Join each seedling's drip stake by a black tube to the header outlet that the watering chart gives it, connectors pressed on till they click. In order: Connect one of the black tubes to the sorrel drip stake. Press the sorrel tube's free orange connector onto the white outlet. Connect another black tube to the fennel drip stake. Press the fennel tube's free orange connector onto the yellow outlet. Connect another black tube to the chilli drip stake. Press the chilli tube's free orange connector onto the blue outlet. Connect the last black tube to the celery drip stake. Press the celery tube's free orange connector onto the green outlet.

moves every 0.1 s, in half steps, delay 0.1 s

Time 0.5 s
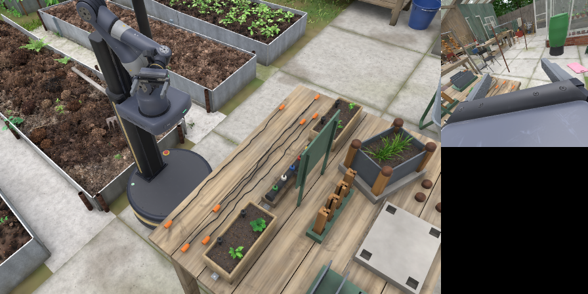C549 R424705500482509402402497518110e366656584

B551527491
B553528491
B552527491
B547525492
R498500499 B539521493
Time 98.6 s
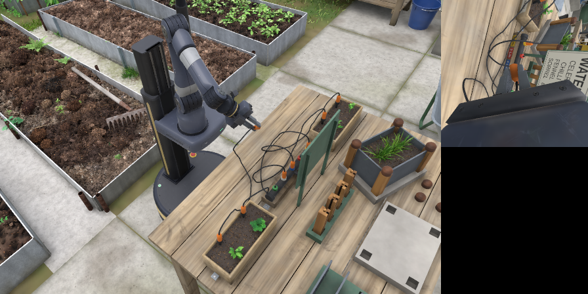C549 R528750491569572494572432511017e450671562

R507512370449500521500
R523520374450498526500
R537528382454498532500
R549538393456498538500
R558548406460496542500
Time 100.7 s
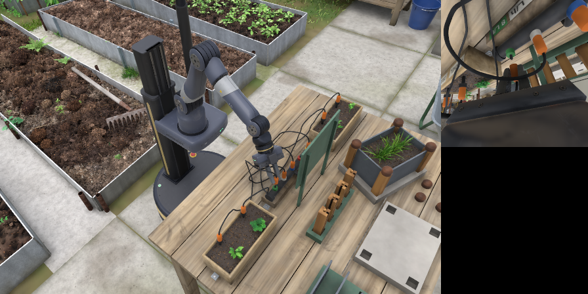C549 R542774443526582450589500546017e480682527

R497500501
R497500501504500502500
hold
hold
R498500499488500494500
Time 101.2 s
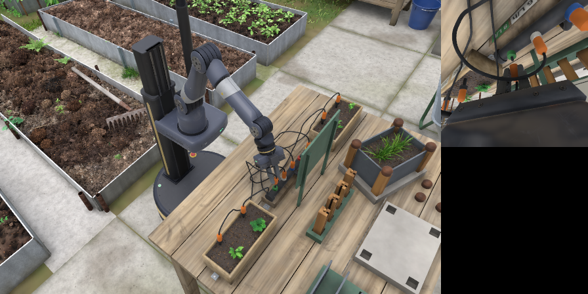C549 R542775443523587456589500546017e481683525

R498500499477500488500
R497496501475500487500
R496496503477500488500
R498500504486500493500
hold
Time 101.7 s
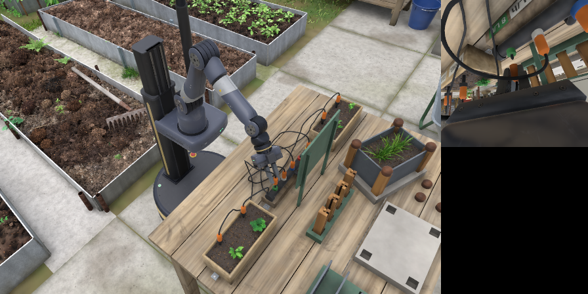C549 R542774443530576442589500546017e479681529

hold
hold
hold
R499498497507500504500
R501498498512500506500
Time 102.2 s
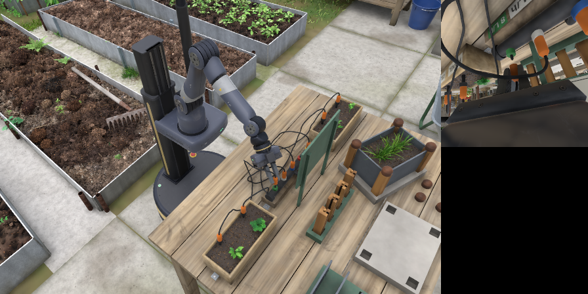C549 R542775443530575441589500546017e479681529

R500504500509500505500
R500510500
R500514500
R499514502
R497514501
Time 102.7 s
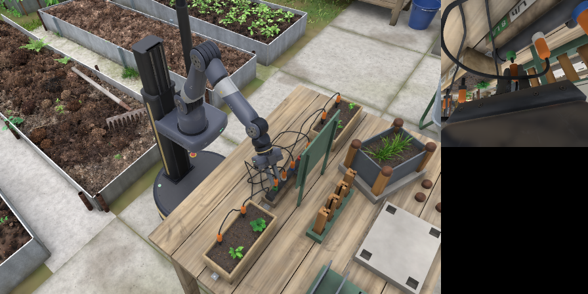C549 R542777443528579445589500546017e480682527

R497512501
R497512501
R499508502
R499506502502500501500
hold
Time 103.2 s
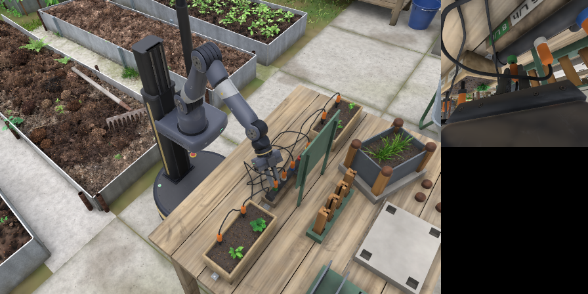C549 R542780442529578445589500546017e481683526

hold
R497510501
R496518503504500502500
R496526503505500503500
R496534503507500504500
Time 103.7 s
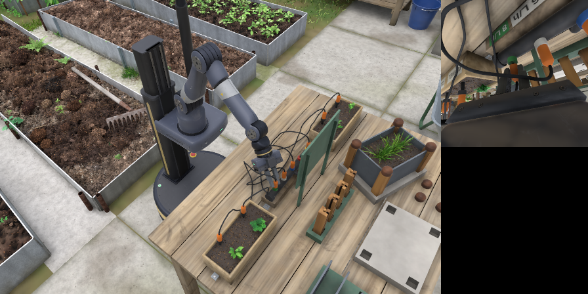C549 R542780442529579445589500546017e481683525

R495542504508500506500
R495548504510500507500
R495546504
hold
R496524503505500503500
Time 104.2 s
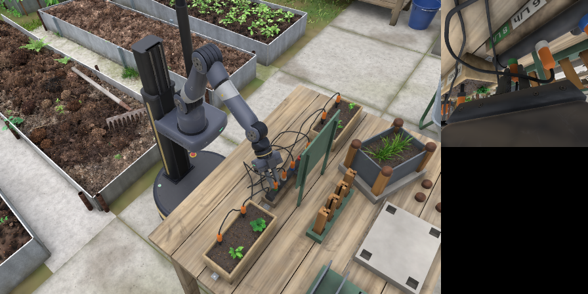C549 R542782442529579445589500547017e482684524

R497508501502500501500
R497500501
R497494501
R497492501500500500500
hold
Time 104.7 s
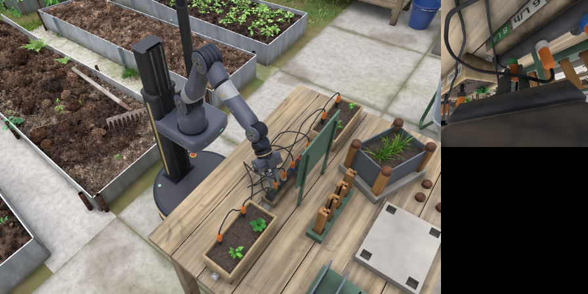C549 R542782442529579446588500547017e482684525

hold
R497498501
hold
R497498501500500500500
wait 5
R497498501500500500528
hold
hold
hold
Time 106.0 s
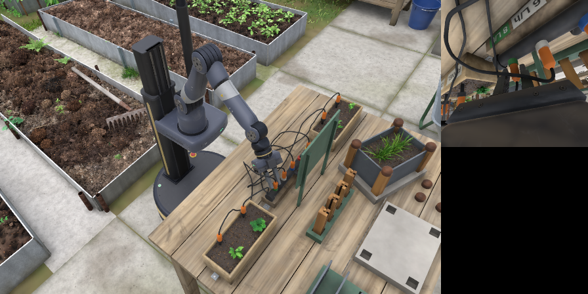C549 R542781442529579446588500547029e482684525

hold
hold
hold
R496486507
R489466517
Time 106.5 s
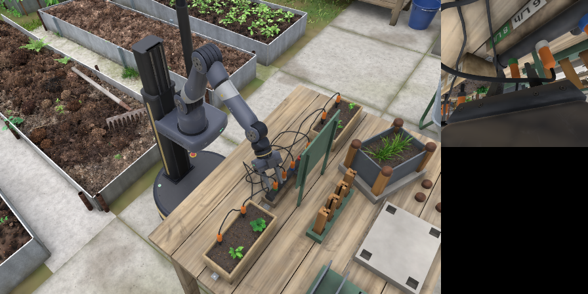C549 R542781442529579446588500547045e482684525

R481442528496502498500
R470424536495502497500
R461412540493500496500
R455410542491500495500
R448410543491500495500
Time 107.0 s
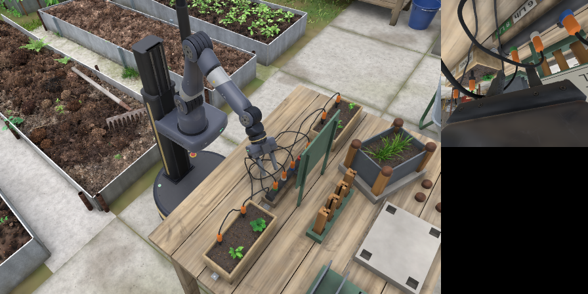C549 R535763451530576442589500546045e467674542

R445410541491500495500
R440412541489500494500
R436418541489500494500
R438430537489500494500
R445444532489500494500
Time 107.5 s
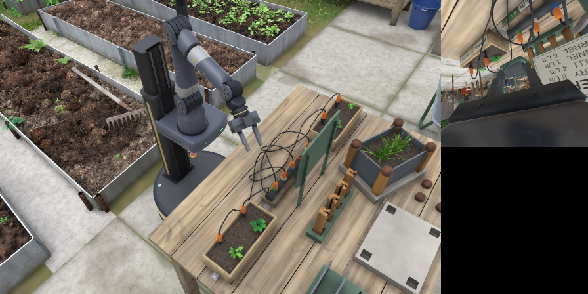C549 R521741462534569436589500546045e451671560

R458462525491500495500
R467478519493500496500
R480490512495500497500
R491496504
hold
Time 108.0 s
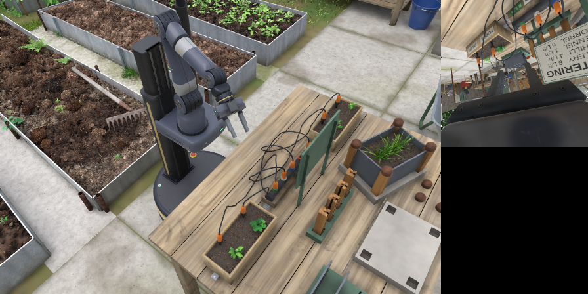C549 R510732469537562431588499547045e440673575

hold
hold
hold
hold
hold
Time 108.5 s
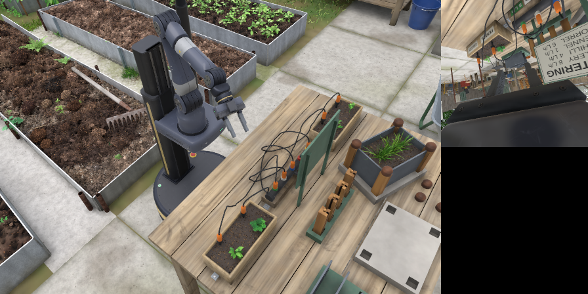C549 R510732469537562431588499547045e440673575

hold
hold
hold
hold
hold
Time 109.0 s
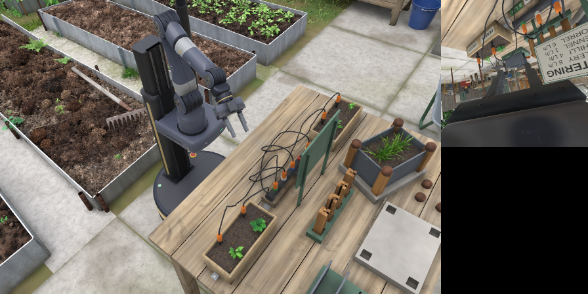C549 R510732469537562431588499547045e440673575

done
